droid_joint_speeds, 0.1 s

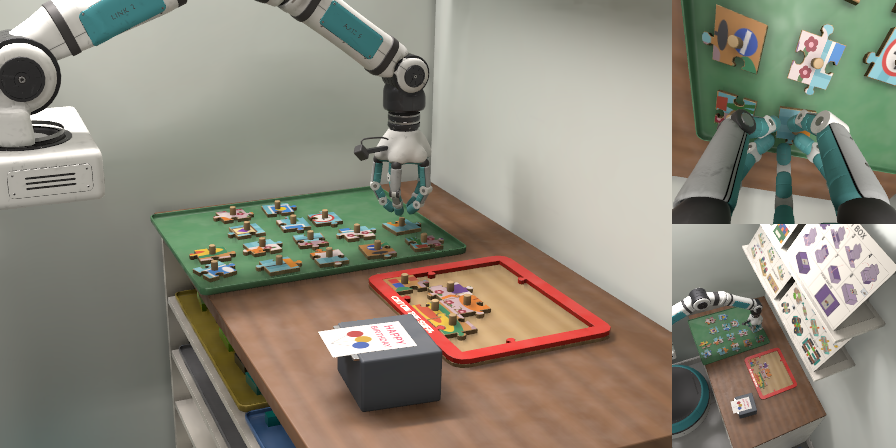R joints -2 58 69 0 54 -48, 729 27 822, 0 -1 -100, 64 77 -1, 24, tips 0 -20 147, 19 -6 146, 12 16 146, -12 16 147, -19 -6 146. Torso joints 662. Base. Camera -17 -1566 1423, 34 88 -34, 93 -36 0

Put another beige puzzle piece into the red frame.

[-0.07, 0.13, -0.15, 0.00, 0.02, 0.46, 0.84, 0.000, 0.000, 0.000, 0.000, 0.000, 0.000, 0.000, 0.000, 0.000, 0.000, 0.000, 0.000, 0.000, 0.000, 0.000, 0.000, 0.000, 0.000, 0.00]
